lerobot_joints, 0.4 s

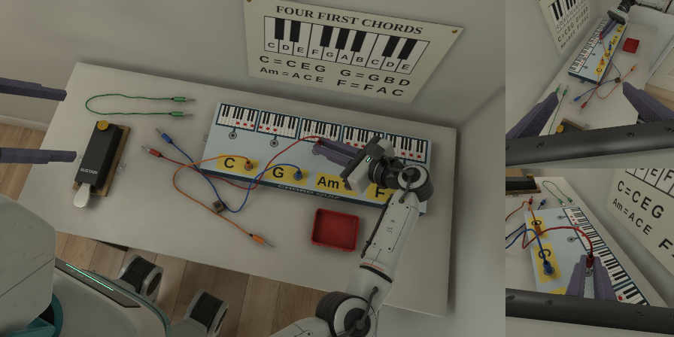R joints 72 41 -64 41 -54 78 -84, 644 -256 94, 23 80 -56, 96 -27 0, 14. L joints 74 74 -22 133 -68 84 21, 364 190 338, 50 -55 -67, -71 -70 5, 128. Torso joints 255. Base. Camera 246 -295 994, 28 18 -94, 45 -89 -3
{"right_j1.pos": 71.8, "right_j2.pos": 40.8, "right_j3.pos": -63.9, "right_j4.pos": 41.1, "right_j5.pos": -53.7, "right_j6.pos": 78.4, "right_j7.pos": -83.6, "right_grip.pos": 11, "left_j1.pos": 73.8, "left_j2.pos": 73.8, "left_j3.pos": -21.8, "left_j4.pos": 132.5, "left_j5.pos": -68.0, "left_j6.pos": 84.3, "left_j7.pos": 20.6, "left_grip.pos": 100, "t1.pos": 255.4, "forward.pos": 0.0, "left.pos": 0.0, "turn_left.pos": 0.0}

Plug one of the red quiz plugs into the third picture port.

{"right_j1.pos": 69.9, "right_j2.pos": 38.4, "right_j3.pos": -64.4, "right_j4.pos": 37.3, "right_j5.pos": -54.7, "right_j6.pos": 77.5, "right_j7.pos": -87.0, "right_grip.pos": 0, "left_j1.pos": 73.9, "left_j2.pos": 73.5, "left_j3.pos": -22.1, "left_j4.pos": 132.3, "left_j5.pos": -68.4, "left_j6.pos": 84.4, "left_j7.pos": 20.6, "left_grip.pos": 100, "t1.pos": 255.3, "forward.pos": 0.2, "left.pos": 0.1, "turn_left.pos": 0.0}
